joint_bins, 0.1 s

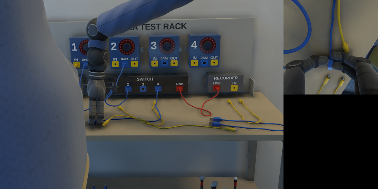R joints 88 37 -112 102 -64 0 -34, 707 -165 803, -8 10 -99, -99 -15 6, 6, tips 0 -17 158, 15 9 159, -15 15 159. Torso joints 749. Camera -501 -284 1294, 95 -5 -30, -6 -100 -3

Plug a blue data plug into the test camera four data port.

130 129 129 129 126 129 129 1 128 128 128 128 128 128 128 128 128 128
